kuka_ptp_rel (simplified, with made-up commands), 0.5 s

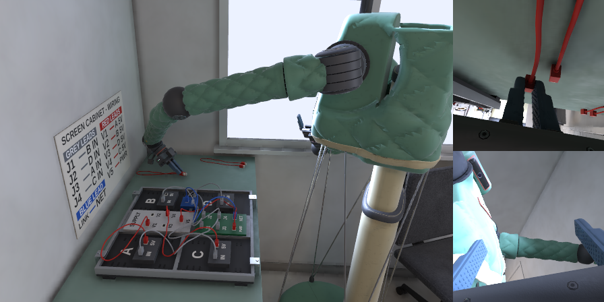R joints -45 29 -11 131 -8 76 58, 245 -191 1178, 20 47 86, 98 -15 -14, 110. L joints 76 16 -122 53 132 -90 35, 786 125 899, -71 -10 -70, 15 -99 -1, 11. Torso joints 932. Base. Camera -108 1272 1664, 44 -80 -41, -88 -48 1

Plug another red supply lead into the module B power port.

R: PTP_REL {A1 0.00, A2 -0.01, A3 -0.03, A4 0.06, A5 -0.05, A6 -0.07, A7 -0.01}
L: PTP_REL {A1 6.99, A2 10.76, A3 2.84, A4 17.30, A5 -2.00, A6 7.64, A7 -9.32}
L: GRIP(0.0)
